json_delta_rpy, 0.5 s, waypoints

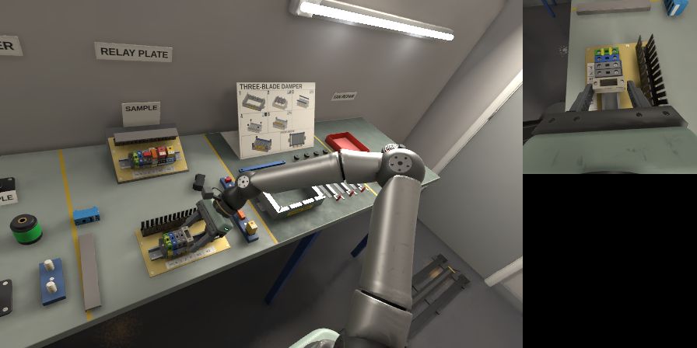R 490 150 36, 0 67 -74, 100 0 0, 63. Camera 95 368 696, 54 -55 -64, -51 -82 26

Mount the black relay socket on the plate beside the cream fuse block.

{"arm": {"position": {"x": 11.4, "y": -16.4, "z": 24.0}, "rotation": {"roll": -0.4, "pitch": -0.2, "yaw": 0.0}}}
